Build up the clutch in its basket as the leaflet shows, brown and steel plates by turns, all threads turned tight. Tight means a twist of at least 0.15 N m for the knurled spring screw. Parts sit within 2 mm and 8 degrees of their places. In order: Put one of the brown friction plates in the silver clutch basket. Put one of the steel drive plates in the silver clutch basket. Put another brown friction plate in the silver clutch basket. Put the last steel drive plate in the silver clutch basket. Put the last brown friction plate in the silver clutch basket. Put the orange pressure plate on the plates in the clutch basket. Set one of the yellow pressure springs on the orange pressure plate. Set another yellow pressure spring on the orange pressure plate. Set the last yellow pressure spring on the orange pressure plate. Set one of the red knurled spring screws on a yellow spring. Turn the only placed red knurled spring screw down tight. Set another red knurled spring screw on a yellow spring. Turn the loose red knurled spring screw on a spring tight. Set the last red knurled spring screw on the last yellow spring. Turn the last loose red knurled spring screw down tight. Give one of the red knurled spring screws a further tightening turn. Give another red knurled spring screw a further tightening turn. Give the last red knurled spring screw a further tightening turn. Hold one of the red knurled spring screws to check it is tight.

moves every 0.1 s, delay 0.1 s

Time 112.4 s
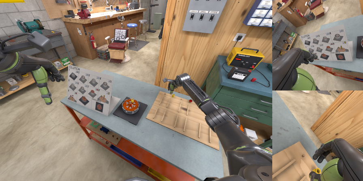C542 R574639404500600500506500600028t515525624i524568625m507568626r490540566l479539560e589592305 L433555315500600500522500403096t515512623i521394624m504394625r487393622l472396602e377539255

R520515504500492499500
R507513501501495499500
R501506499
hold
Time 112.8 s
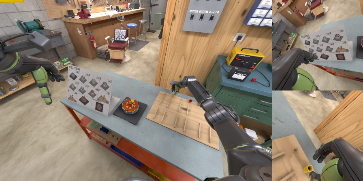C542 R583644407500600500496500600028t515525624i524568625m507568626r490540566l479539560e588590306 L433555315500600500522500403096t515512623i521394624m504394625r487393622l472396602e377539254

R499498498500500500500
hold
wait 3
R498498499
hold
